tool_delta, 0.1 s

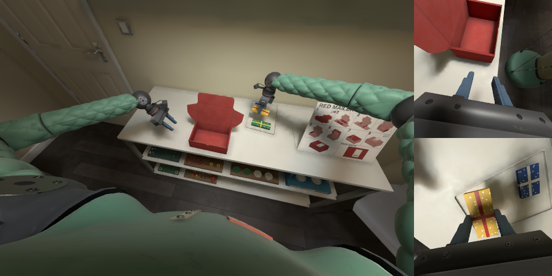R 359 637 684, 0 100 1, 55 -1 84, 49. L -195 605 517, 58 81 -8, -25 9 -96, 40. Base. Head 12 54. Camera 759, 0 82 58, 100 0 0

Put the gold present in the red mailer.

R494437500500500518496 L500500500 B500500500 E500499
